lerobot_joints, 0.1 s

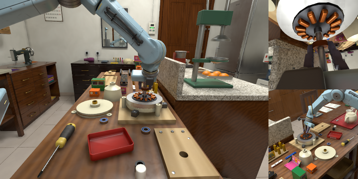R joints 7 59 -17 75 46 61 54, 726 -94 125, 33 43 -84, -79 62 1, 33. Torso joints 583. Base. Camera 323 -576 312, 53 79 -31, 84 -55 2
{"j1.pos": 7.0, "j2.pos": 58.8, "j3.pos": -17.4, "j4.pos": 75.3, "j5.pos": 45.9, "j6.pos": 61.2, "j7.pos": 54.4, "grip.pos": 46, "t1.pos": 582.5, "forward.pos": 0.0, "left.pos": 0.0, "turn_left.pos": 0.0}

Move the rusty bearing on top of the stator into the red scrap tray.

{"j1.pos": 6.7, "j2.pos": 56.3, "j3.pos": -18.2, "j4.pos": 75.2, "j5.pos": 43.6, "j6.pos": 63.8, "j7.pos": 55.9, "grip.pos": 0, "t1.pos": 583.1, "forward.pos": -0.1, "left.pos": -0.1, "turn_left.pos": 0.0}
